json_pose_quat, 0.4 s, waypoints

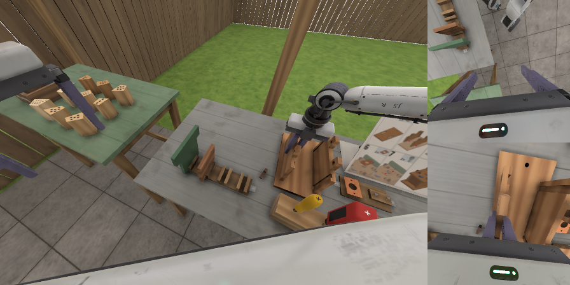R 430 -375 81, 0 0 -100, -54 -84 0, 15. L 370 265 328, 0 0 -100, -78 62 0, 128. Base. Head -9 52. Camera 145 -12 564, 61 -9 -78, -15 -99 0
{"right": {"position": [0.430, -0.375, 0.081], "rotation": [0.002, -0.960, 0.281, -0.002], "gripper": 0.015}, "left": {"position": [0.370, 0.265, 0.328], "rotation": [0.001, 0.435, -0.900, -0.001], "gripper": 0.128}, "base": [0.000, 0.000, 0.000], "head": [-0.152, 0.902]}

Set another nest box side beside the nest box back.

{"right": {"position": [0.430, -0.375, 0.080], "gripper": 0.044}}
